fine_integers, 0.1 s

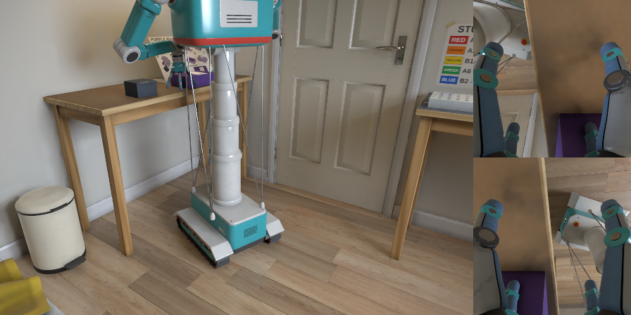R 404 -244 833, -2 8 -100, -88 48 6, 126, tips 0 -73 123, 73 0 123, 0 73 123, -73 0 123. L 301 87 832, 4 -9 -99, 45 89 -6, 126, tips 0 73 123, 73 0 123, 0 -73 123, -74 0 123. Base. Camera -1330 833 1133, 76 -52 -38, -56 -83 0
40360,-24404,83277,-15896,26754,1268,12610,0,-7297,12282,7299,0,12324,0,7299,12331,-7296,0,12284,30095,8662,83170,7102,29913,-1209,12610,0,7267,12330,7300,0,12269,0,-7259,12290,-7355,0,12316,0,0,0

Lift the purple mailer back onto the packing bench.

40186,-24036,82785,-16149,26660,1335,12572,0,-7295,12283,7295,0,12328,0,7340,12271,-8196,0,11949,30147,8325,82793,7333,29896,-1282,12610,0,7273,12274,7231,0,12243,0,-7334,12343,-8201,0,11897,1,0,1
